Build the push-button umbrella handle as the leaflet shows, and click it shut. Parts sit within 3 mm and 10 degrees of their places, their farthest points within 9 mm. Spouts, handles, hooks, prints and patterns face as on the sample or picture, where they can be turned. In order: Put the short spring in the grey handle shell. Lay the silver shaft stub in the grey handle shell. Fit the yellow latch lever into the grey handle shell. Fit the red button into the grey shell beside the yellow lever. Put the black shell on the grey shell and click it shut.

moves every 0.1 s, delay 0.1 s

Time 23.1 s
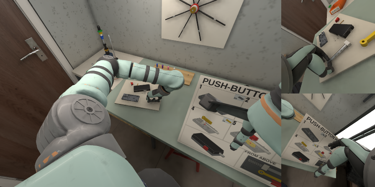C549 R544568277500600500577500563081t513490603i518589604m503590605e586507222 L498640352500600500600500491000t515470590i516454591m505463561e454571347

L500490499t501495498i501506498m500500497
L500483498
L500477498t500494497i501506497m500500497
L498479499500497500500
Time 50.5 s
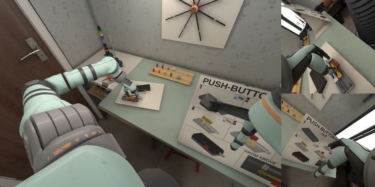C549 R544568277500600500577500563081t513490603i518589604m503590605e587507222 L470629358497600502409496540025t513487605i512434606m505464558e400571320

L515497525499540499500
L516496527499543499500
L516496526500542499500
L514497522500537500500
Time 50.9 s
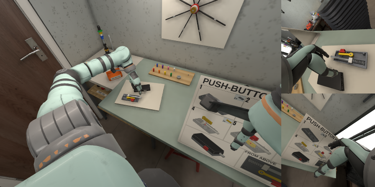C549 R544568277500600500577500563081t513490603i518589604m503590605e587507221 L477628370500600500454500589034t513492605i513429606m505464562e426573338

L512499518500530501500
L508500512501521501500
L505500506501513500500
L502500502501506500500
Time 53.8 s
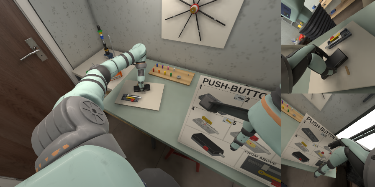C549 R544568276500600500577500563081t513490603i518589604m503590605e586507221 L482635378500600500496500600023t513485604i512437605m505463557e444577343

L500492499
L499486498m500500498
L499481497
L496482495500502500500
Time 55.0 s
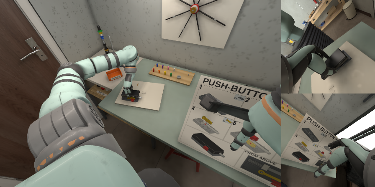C549 R544568276500600500577500563081t513490603i518589604m503590605e587507221 L465628362504600499525500597024t513485604i512437605m505462553e420569337

L498499497
hold
hold
L499500499500502500500
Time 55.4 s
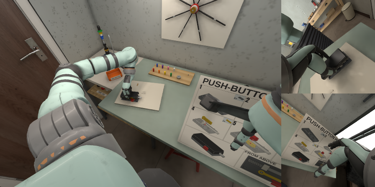C549 R544568276500600500577500563081t513490603i518589604m503590605e586507221 L464628361504600499526500597024t513485604i512437605m505462553e419569336

L499503499500503499500
L499503499
L499503498
L500502498500500499500
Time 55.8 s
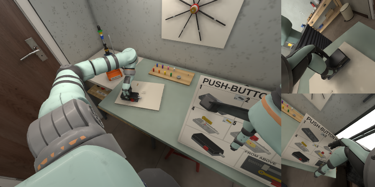C549 R544568276500600500577500563081t513490603i518589604m503590605e587507221 L464630361505600498528500596024t513485604i512437605m505462553e420570336

L500501499
L500500499
L501499498
L502499498500500501500
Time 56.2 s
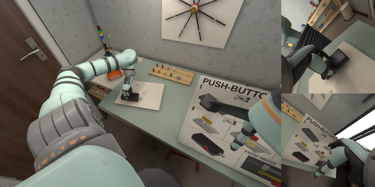C549 R544568276500600500577500563081t513490603i518589604m503590605e587507221 L464631361506600498528500596024t513485604i512437605m505462553e420571336

L502499498
L501499498501500502500
L500499498501500504500
L500499499501500503500t500481496i503518496m500500499
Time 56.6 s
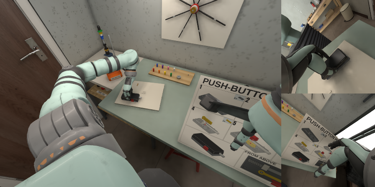C549 R544568276500600500577500563081t513490603i518589604m503590605e586507221 L465632361502600499528501596024t513485604i512437605m505462553e421571337

hold
hold
hold
L500499498
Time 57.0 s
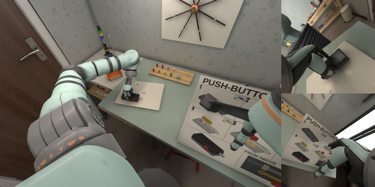C549 R544568276500600500577500563081t513490603i518589604m503590605e586507221 L465632361501600499528500596024t512485604i513437605m505462552e421571337

L500499498500499501500t503470491i504529490m500500501
L500500499t505457481i506541480
L500501499t505455479i506543478
L500502498t506455478i506544477
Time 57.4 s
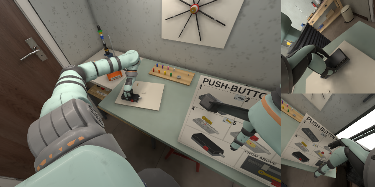C549 R544568276500600500577500563081t513490603i518589604m503590605e586507221 L465633361500600499528501596022t512484604i514437605m505463553e422572337

L500503498
L500505498
L500507498
L499508498
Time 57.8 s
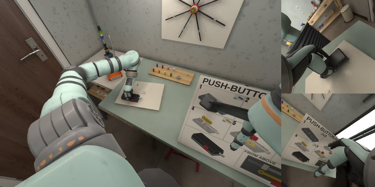C549 R544568276500600500577500563081t513490603i518589604m503590605e586507222 L465633362500600500528500596022t512483604i513436605m505462553e422572337

L499509498
L499510499
hold
hold
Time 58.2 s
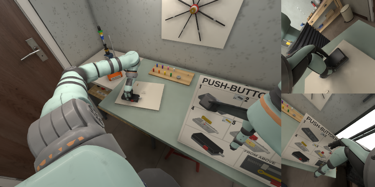C549 R544568277500600500577500563081t513490603i518589604m503590605e586507222 L465634362501600500528500596022t511483604i513436605m505462553e422573338

L500508498
hold
hold
L499503498t506460483i507542481m500500499
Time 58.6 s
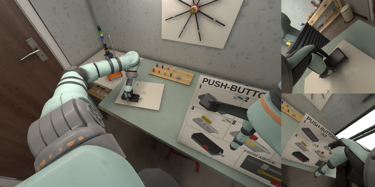C549 R544568277500600500577500563081t513490603i518589604m503590605e586507222 L465634362500600500528500596021t511483604i513435605m505462553e423573338

L499499498t502480495i502521495
L500499498t500500499i500499500m500500501
Lt500501500m500500501
L500497498t500501500i500498500
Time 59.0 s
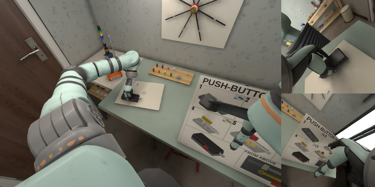C549 R544568277500600500577500563081t513490603i518589604m503590605e586507222 L465633361500600499528501596024t511485604i512434605m505463553e422572337

L500494498t500501500i500499500
L500490498t500502499i500497500
L500488498t501511499i500490500m500501504
L499491499t501510500i500492500m500501506e501485504
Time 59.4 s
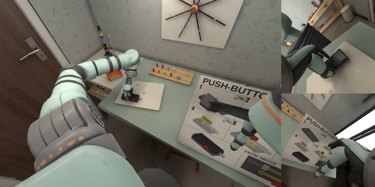C549 R544568276500600500577500563081t513490603i518589604m503590605e586507221 L465630361500600499528501596030t511489603i512429605m505463554e421569337

Lt501506501i500496500m500501506e503480506
Lt501501501i501502500m500500505e504480506
Lt501498501i501503501e505481506
L500496498t500504500i500497500e505482505
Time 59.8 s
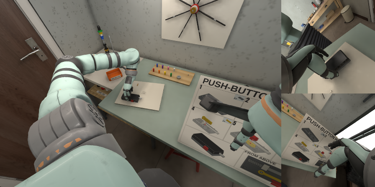C549 R544568276500600500577500563081t513490603i518589604m503590605e587507221 L465630361500600499528501596037t512495604i513427605m505464561e423560340

L500488495t500508500i500493500m500500501
L499479490
L498470484i500496500
L498464480
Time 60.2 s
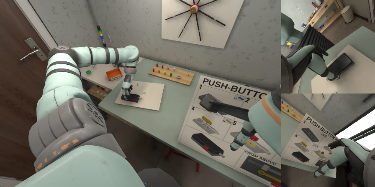C549 R544568276500600500577500563081t513490603i518589604m503590605e586507221 L465622357500600500528500596048t512502604i513420605m505464562e420550339

L498462478
L498465479
L499474485
L499484491500500500500e502480496
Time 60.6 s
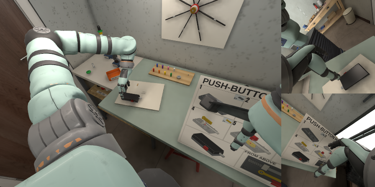C549 R544568276500600500577500563081t513490603i518589604m503590605e587507221 L464608349500600500528500596049t512503604i513419605m505464562e418535336

Le503488499
L499497498
hold
hold
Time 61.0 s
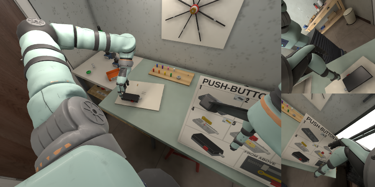C549 R544568277500600500577500563081t513490603i518589604m503590605e586507222 L464607349500600500528500596049t512503604i513419605m505464562e419531335

hold
hold
hold
hold
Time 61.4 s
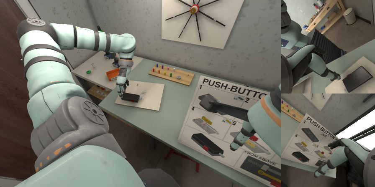C549 R544568277500600500577500563081t513490603i518589604m503590605e587507222 L464607349500600500528500596049t512503604i513419605m505464562e419531335

hold
hold
hold
hold
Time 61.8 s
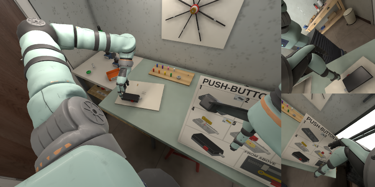C549 R544568277500600500577500563081t513490603i518589604m503590605e587507221 L464607349500600500528500596049t512503604i513419605m505464562e419531335

hold
hold
hold
hold
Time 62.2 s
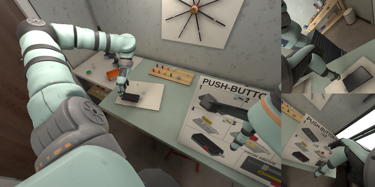C549 R544568277500600500577500563081t513490603i518589604m503590605e587507221 L464607349500600500528500596049t512503604i513419605m505464562e419531335

hold
hold
hold
hold
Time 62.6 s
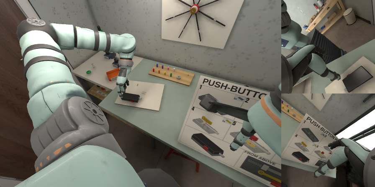C549 R544568277500600500577500563081t513490603i518589604m503590605e587507221 L464607349500600500528500596049t512503604i513419605m505464562e419531335

hold
hold
hold
hold
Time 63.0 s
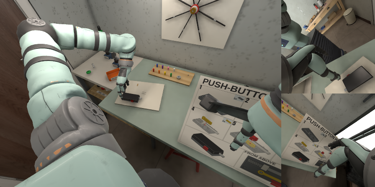C549 R544568277500600500577500563081t513490603i518589604m503590605e587507221 L464607349500600500528500596049t512503604i513419605m505464562e419531335

hold
hold
hold
hold
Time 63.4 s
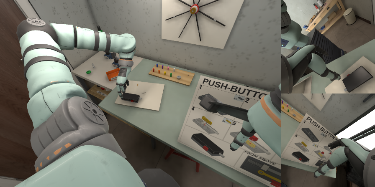C549 R544568277500600500577500563081t513490603i518589604m503590605e587507221 L464607349500600500528500596049t512503604i513419605m505464562e419531335

hold
hold
hold
hold
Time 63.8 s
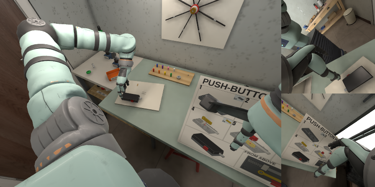C549 R544568277500600500577500563081t513490603i518589604m503590605e587507221 L464607349500600500528500596049t512503604i513419605m505464562e419531335

hold
hold
hold
hold
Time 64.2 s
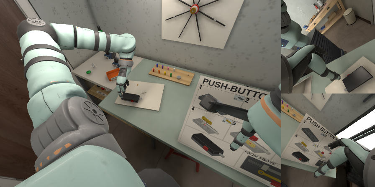C549 R544568277500600500577500563081t513490603i518589604m503590605e587507221 L464607349500600500528500596049t512503604i513419605m505464562e419531335

hold
hold
hold
hold
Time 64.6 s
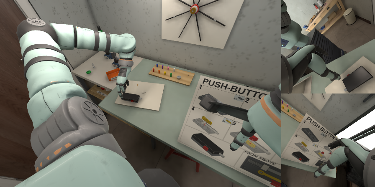C549 R544568277500600500577500563081t513490603i518589604m503590605e587507221 L464607349500600500528500596049t512503604i513419605m505464562e419531335

hold
hold
hold
hold
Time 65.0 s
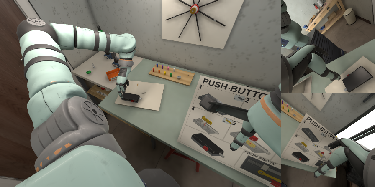C549 R544568277500600500577500563081t513490603i518589604m503590605e587507221 L464607349500600500528500596049t512503604i513419605m505464562e419531335

done
